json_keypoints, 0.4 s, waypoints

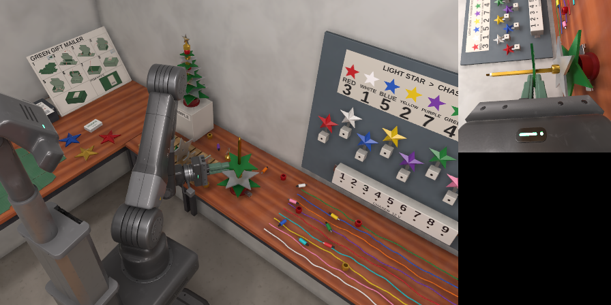R 460 -47 135, 71 -70 1, 0 0 -100, 4. Base. Camera -365 -581 1112, 62 39 -68, 53 -85 0
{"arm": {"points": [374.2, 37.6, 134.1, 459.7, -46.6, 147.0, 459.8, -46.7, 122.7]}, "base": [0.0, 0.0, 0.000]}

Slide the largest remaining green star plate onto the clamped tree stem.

{"arm": {"points": [374.6, 37.2, 95.2, 460.2, -46.9, 105.7, 460.3, -46.9, 85.5]}}
